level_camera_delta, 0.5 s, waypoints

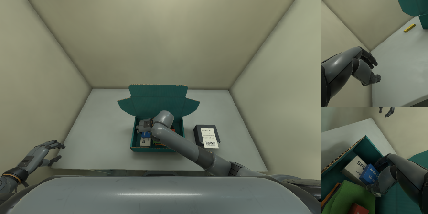R -84 619 262, 2 98 22, -100 1 5, 49, tips 17 14 124, 27 80 125, 6 80 125, -14 43 56. L -498 557 126, 0 94 35, 0 35 -94, 29, tips 17 -24 123, 26 -70 124, 6 -70 124, -15 -70 121. Base. Head 0 54. Camera 678, 0 81 58, 100 0 0

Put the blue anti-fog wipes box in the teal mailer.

R501500500500500500503t500498500i500502500m500502500r500500500 L500500500500500500501t500500500i500500500m500500500r500500500 B500500500
